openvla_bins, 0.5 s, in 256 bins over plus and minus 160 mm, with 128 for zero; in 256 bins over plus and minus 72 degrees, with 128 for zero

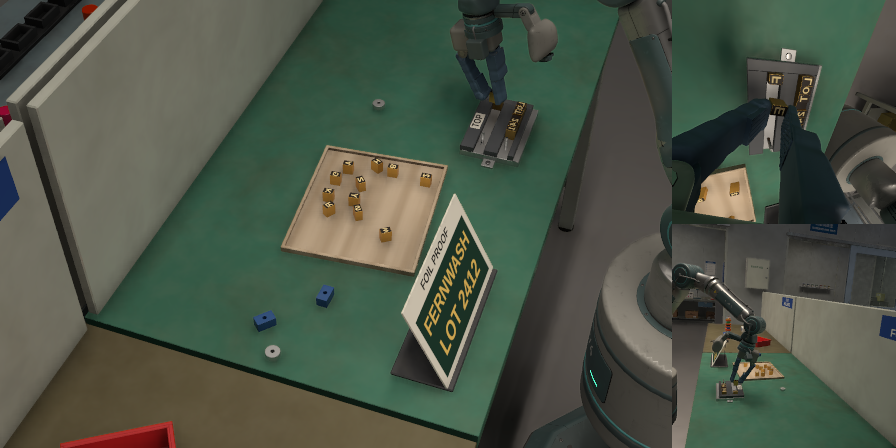R 301 -240 1875, 27 80 54, 81 12 -58, 17. Base. Camera 1225, -3 -71 -70

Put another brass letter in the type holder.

133 128 135 127 119 119 33 128 128 128
